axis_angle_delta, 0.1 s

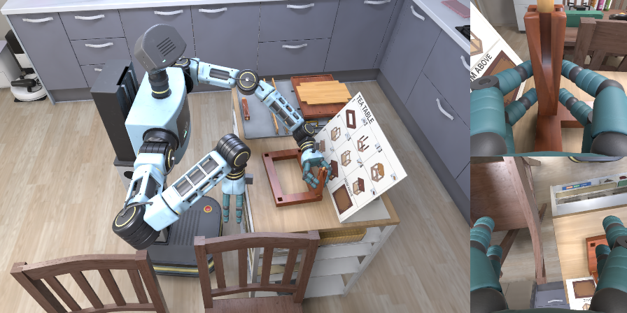R 326 -346 237, 0 0 -100, 0 100 0, 112, tips 19 -66 131, 19 66 131, -19 66 131, -19 -66 131. L 630 -152 90, 23 -95 -21, -97 -24 -1, 17, tips 19 16 130, 19 -18 131, -19 -17 131, -19 16 131. Base. Camera 369 -906 1076, -5 66 -75, 100 7 0

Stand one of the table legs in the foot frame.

right position: 0.0 0.0 -0.1; rotation: 0.83 0.56 0.02 0.1
left position: 0.0 -0.4 -0.2; rotation: 0.99 0.14 0.00 3.2; gripper: 0.2; thumb: 0.0 -2.3 -1.2; index: 0.0 3.6 -2.2; middle: 0.0 3.6 -2.2; ring: 0.0 -3.5 -2.2
base: 0.0 0.0 0.0
